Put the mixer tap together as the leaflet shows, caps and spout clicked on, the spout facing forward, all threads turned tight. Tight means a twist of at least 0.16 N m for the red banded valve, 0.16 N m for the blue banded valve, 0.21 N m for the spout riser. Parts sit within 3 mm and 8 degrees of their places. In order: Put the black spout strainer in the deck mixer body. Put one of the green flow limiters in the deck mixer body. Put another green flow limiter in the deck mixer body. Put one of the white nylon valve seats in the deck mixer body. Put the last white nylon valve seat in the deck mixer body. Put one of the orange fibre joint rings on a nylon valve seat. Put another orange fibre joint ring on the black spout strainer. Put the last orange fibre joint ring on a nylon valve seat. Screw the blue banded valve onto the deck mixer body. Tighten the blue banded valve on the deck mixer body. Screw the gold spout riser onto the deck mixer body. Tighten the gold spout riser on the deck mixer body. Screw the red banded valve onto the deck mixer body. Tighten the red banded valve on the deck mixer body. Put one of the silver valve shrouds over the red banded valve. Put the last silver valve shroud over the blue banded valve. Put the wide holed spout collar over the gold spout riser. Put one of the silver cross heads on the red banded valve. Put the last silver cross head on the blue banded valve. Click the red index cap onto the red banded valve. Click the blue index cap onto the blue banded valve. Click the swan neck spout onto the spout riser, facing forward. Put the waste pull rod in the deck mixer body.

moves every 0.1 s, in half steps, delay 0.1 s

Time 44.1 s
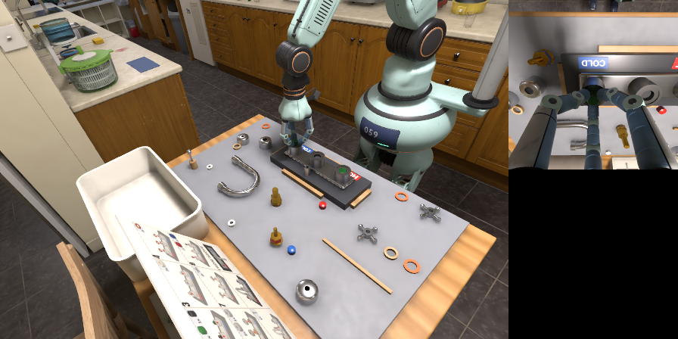C542 R514627424500600500517500401014t500486647i513507647m486508647e565498446

Rt500499500i501500500m499500500
Rt500497500i502502500m497502500
Rt500495500i504503500m496502500
Rt500493500i506504500m495503500
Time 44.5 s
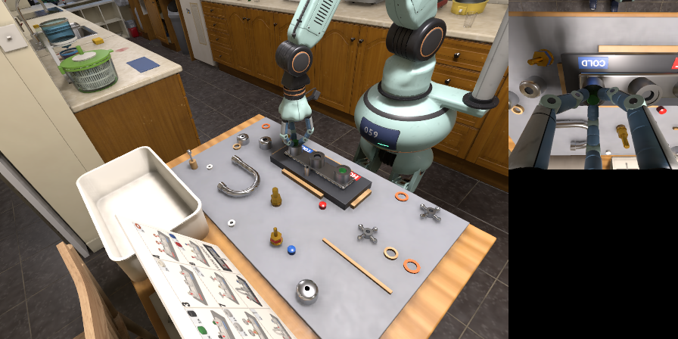C542 R514627424500600500517500401021t500482647i515509647m483510647e565498446

Rt500495500i505503500m497502500
Ri502501500m499501500
hold
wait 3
R500496500
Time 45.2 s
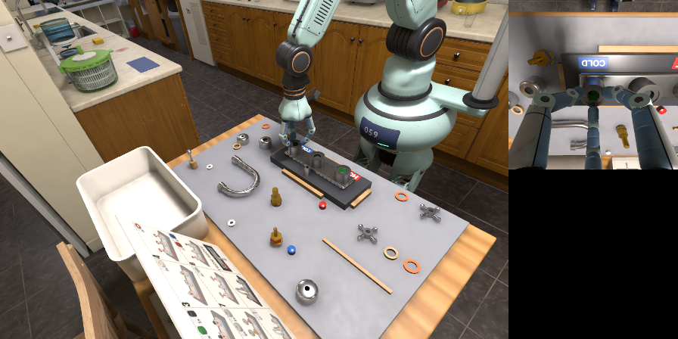C542 R514627424500600500517500401029t500477647i519511647m480512647e565498446

R500482500
R500466500
R500454500
R500448500
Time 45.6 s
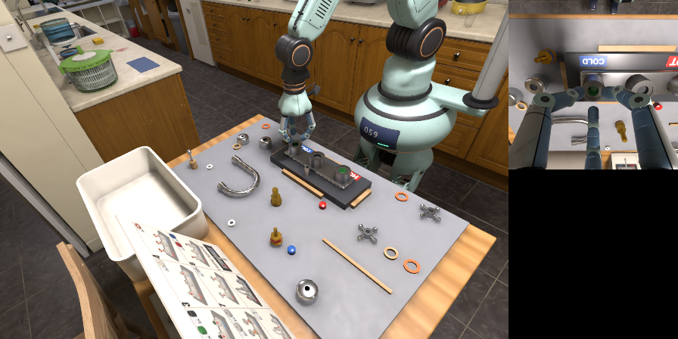C542 R514619424500600500517500401029t500477647i519511647m480512647e569495448

R500450500
R500456500
R500474500
hold
